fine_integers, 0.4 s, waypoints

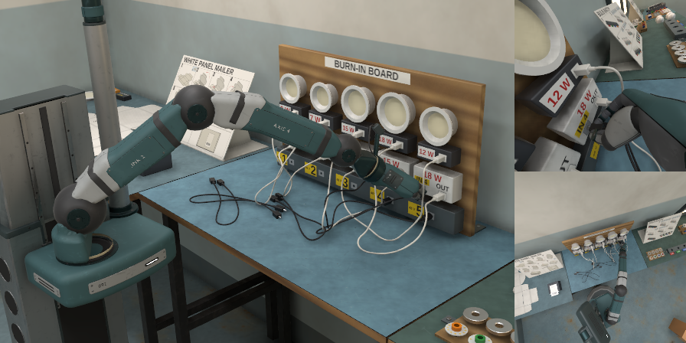R 494 665 111, -14 83 -54, 95 -4 -31, 1, tips 15 36 123, 17 60 126, 7 45 63. Base. Camera 1330 -668 802, -67 64 -38, 71 71 -5
49374,66478,11056,-17100,-13882,-5859,149,1461,3575,12329,1651,5991,12551,665,4458,6317,0,0,0

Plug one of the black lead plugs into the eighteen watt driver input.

48607,68011,11058,-16964,-14018,-5761,0,1838,6325,11077,2113,2948,11034,661,4454,6325,7,0,-5
